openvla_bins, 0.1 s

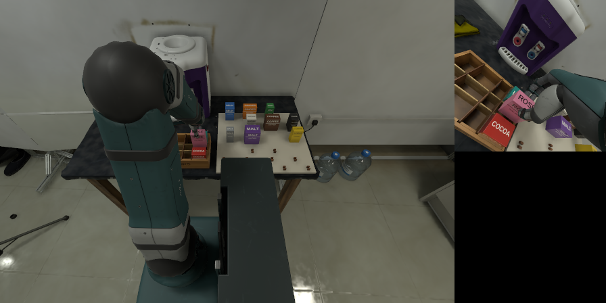R -126 -86 829, 1 61 80, 0 -80 61, 27, tips 15 24 124, 24 66 126, 6 66 125. Base. Head -90 52. Camera 1533, 0 -61 -79

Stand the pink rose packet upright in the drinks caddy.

127 129 130 128 128 128 29 127 125 129 128 129 128 128 129 129 128 128 128 128 128
